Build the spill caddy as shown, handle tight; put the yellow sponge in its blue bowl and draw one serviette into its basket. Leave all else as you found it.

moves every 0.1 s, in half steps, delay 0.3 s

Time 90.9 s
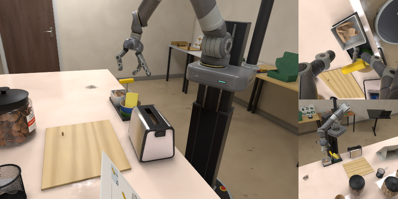C522 R471570540478597494597521486059t500458676i530621660m500540678r470625657e528452474

R511478496502500500500
hold
R502496500
hold
hold
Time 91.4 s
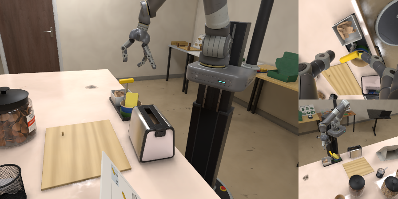C522 R477559538475597498596525487059t500457676i530621660m500540678r470625657e546444470

hold
hold
hold
hold
hold
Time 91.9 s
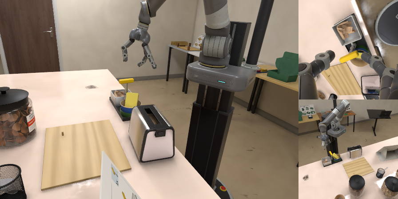C522 R477558538475597498596524487059t500457676i530621660m500540678r470625657e546444470

hold
hold
hold
hold
hold
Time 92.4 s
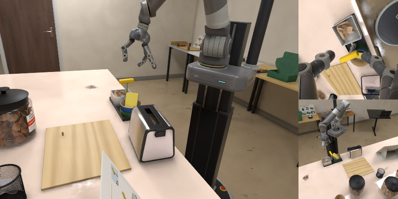C522 R477558538475597498596524487059t500457676i530621660m500540678r470625657e546444470

done
